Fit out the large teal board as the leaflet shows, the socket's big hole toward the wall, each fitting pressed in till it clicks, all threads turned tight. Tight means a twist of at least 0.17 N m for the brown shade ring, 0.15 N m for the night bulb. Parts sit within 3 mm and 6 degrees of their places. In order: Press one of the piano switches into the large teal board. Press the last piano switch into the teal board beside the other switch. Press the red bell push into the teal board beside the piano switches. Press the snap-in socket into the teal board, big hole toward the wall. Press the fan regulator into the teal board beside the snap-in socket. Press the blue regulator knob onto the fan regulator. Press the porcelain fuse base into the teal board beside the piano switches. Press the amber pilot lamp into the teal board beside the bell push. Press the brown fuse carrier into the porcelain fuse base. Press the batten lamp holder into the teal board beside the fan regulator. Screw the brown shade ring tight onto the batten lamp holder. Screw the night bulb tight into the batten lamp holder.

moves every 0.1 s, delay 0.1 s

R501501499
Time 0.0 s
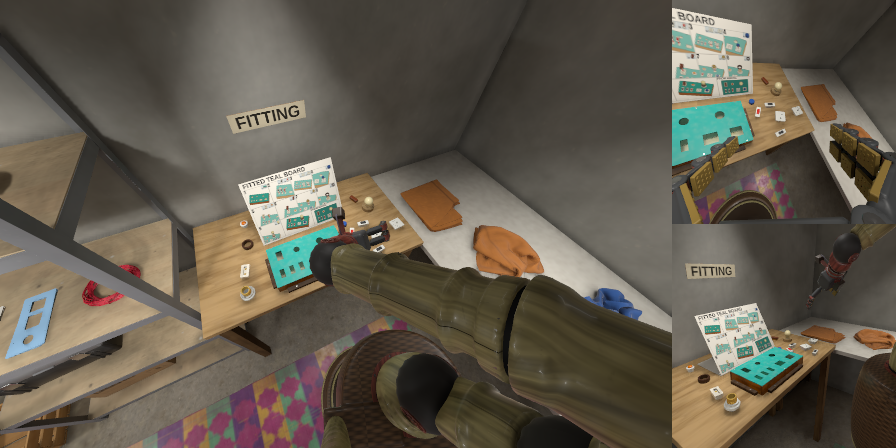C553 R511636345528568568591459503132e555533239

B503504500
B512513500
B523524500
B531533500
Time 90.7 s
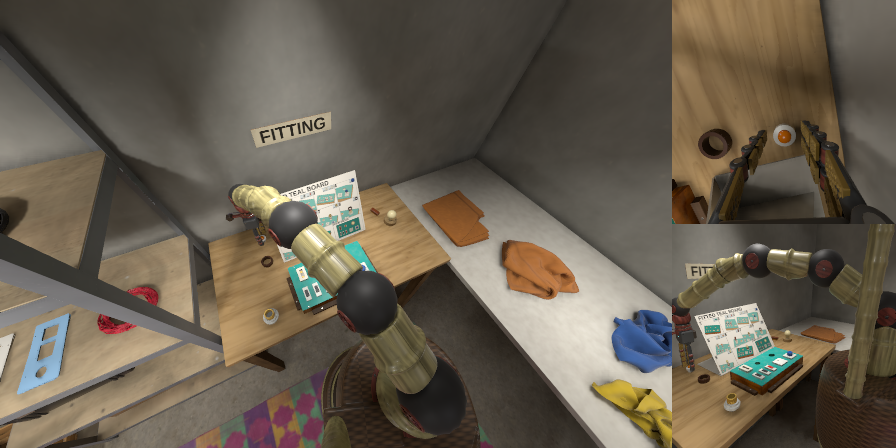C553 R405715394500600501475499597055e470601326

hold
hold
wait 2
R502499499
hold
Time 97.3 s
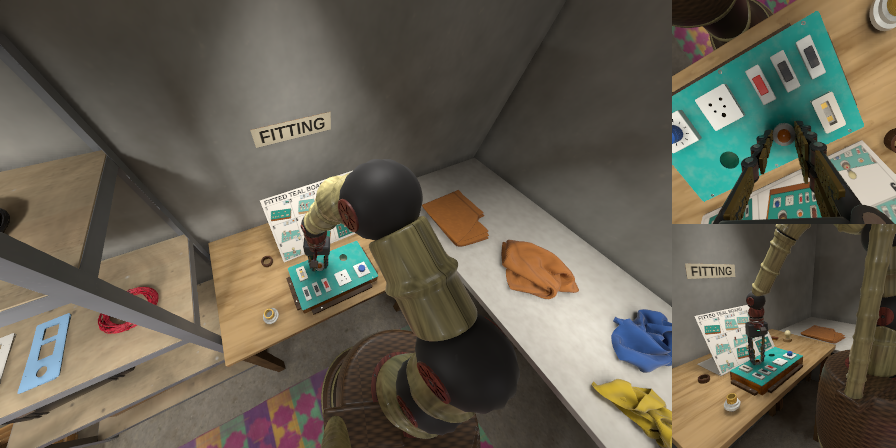C553 R476707356500600501400500499034e509555303

R501509499
R501511499
R501513499
R501515499
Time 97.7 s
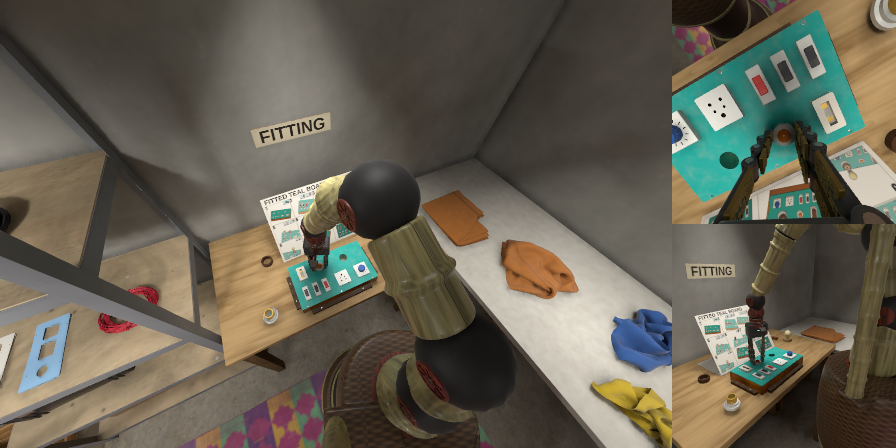C553 R476707356500600501400500499034e508555304

R501501500500500500500
hold
R501501499
hold
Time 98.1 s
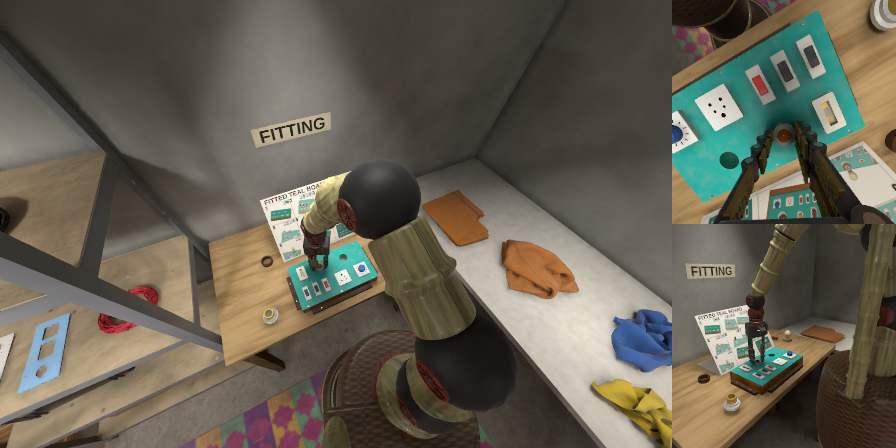C553 R476707356500600500400500499034e508555304

hold
hold
R501501499500500500511
hold
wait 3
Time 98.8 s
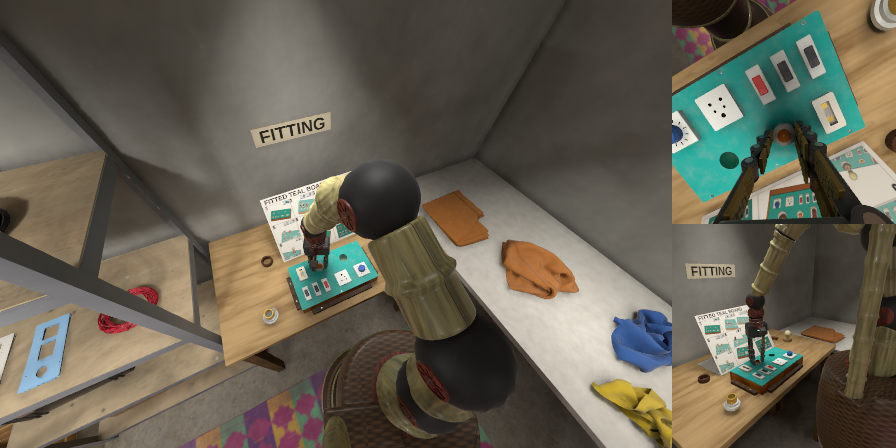C553 R476707356500600500400500499036e508555304

hold
R501498499
R501492499
R502486500
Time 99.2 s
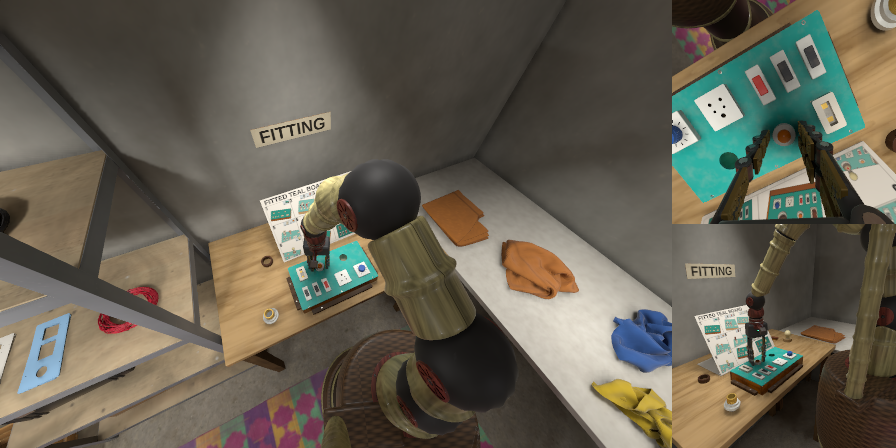C553 R476707355500600500400500499046e509555303

R506484503
R513485509501499501500
R524490517503496502500
R534495524505494502500
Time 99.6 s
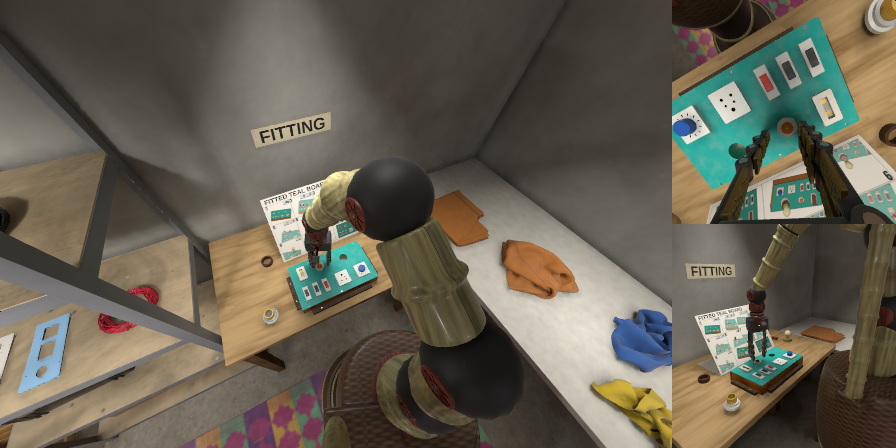C553 R478701357500600501400500499046e512552301

R540498528507492502500
R542499530509491502500
R543500531510490501500
R544500531511489499500
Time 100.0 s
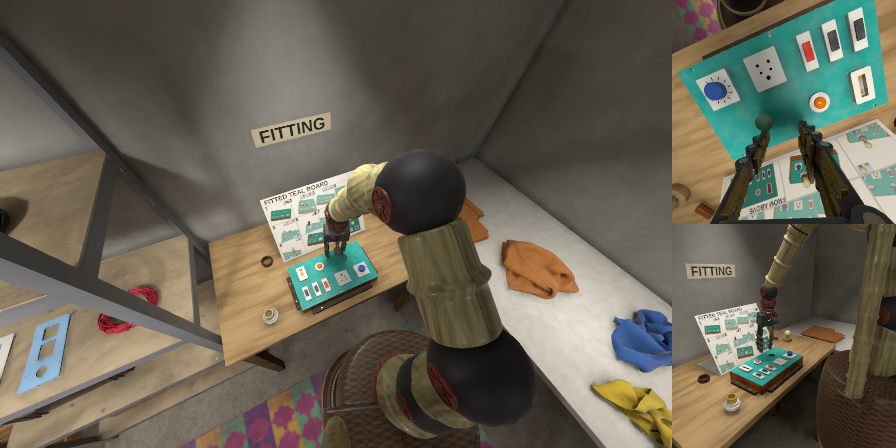C553 R494699369495599510401497487046e521550302

R544501531512488497500
R543500531513488496500
R543500531514488496500
R544500531514488495500
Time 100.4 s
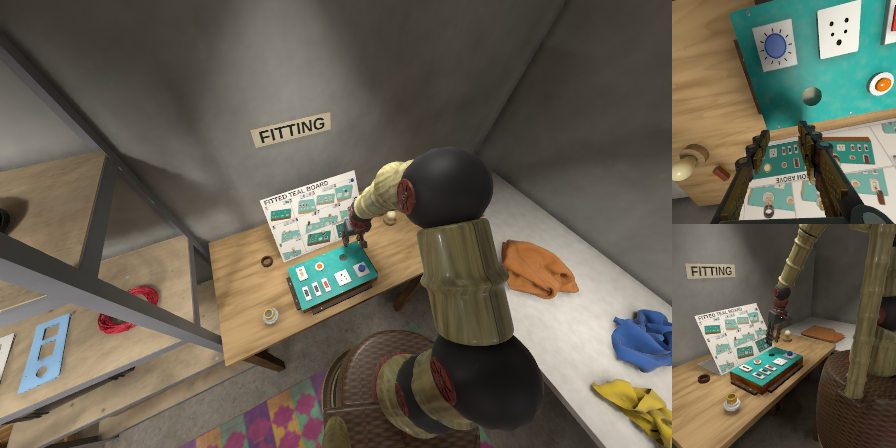C553 R512699383494597525405502470046e529551304

R544500531513489493500
R543500532513490491500
R543501532512490491500
R541500534512490491500e515508517
